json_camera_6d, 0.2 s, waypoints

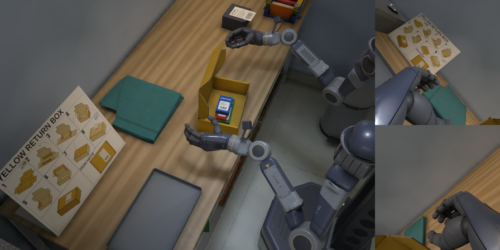R 181 -340 1547, -84 51 -16, -51 -68 52, 23, tips 15 28 124, 21 66 125, 4 66 125, -12 67 122, -28 69 109. L 40 -7 1293, -44 -59 68, 89 -36 27, 73, tips 15 -2 124, 21 -91 125, 4 -91 126, -12 -92 122, -27 -91 109. Base. Camera 2008, -1 -61 -79
{"right": {"position": [0.181, -0.340, 1.547], "rotation": [-0.159, -0.525, -0.836, -0.512, -0.681, 0.524], "gripper": 0.023, "thumb": [0.015, 0.028, 0.124], "index": [0.021, 0.066, 0.125], "middle": [0.004, 0.066, 0.125], "ring": [-0.012, 0.067, 0.122], "little": [-0.028, 0.069, 0.109]}, "left": {"position": [0.040, -0.007, 1.293], "rotation": [-0.087, -0.722, -0.686, 0.892, -0.363, 0.269], "gripper": 0.073, "thumb": [0.015, -0.002, 0.124], "index": [0.021, -0.091, 0.125], "middle": [0.004, -0.091, 0.126], "ring": [-0.012, -0.092, 0.122], "little": [-0.027, -0.091, 0.109]}, "base": [0.000, 0.000, 0.000]}

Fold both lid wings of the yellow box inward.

{"right": {"position": [0.170, -0.338, 1.546], "rotation": [-0.185, -0.522, -0.833, -0.512, -0.672, 0.535], "gripper": 0.023, "thumb": [0.015, 0.029, 0.124], "index": [0.021, 0.067, 0.125], "middle": [0.004, 0.066, 0.125], "ring": [-0.012, 0.067, 0.122], "little": [-0.028, 0.069, 0.109]}, "left": {"position": [0.030, -0.012, 1.297], "rotation": [-0.105, -0.728, -0.678, 0.892, -0.370, 0.259], "gripper": 0.065, "thumb": [0.015, -0.010, 0.124], "index": [0.021, -0.084, 0.125], "middle": [0.004, -0.084, 0.126], "ring": [-0.012, -0.085, 0.122], "little": [-0.028, -0.083, 0.110]}, "base": [0.000, 0.000, 0.000]}
